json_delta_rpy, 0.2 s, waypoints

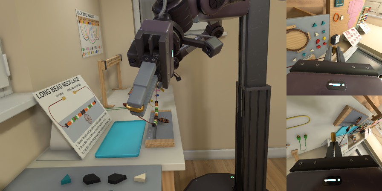R 355 -199 134, 44 72 -53, -61 68 42, 4. L 349 830 328, 30 72 -62, 0 66 76, 14. Base. Camera 305 1141 417, 11 -96 -24, -99 -9 -8

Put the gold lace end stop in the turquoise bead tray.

{"right": {"position": {"x": -1.1, "y": 0.9, "z": -5.4}, "grip": 0.00}, "left": {"position": {"x": -0.8, "y": 2.1, "z": -4.4}, "grip": 0.07}, "base": {"forward": -0.1, "left": 0.2, "turn_left": 0.0}}
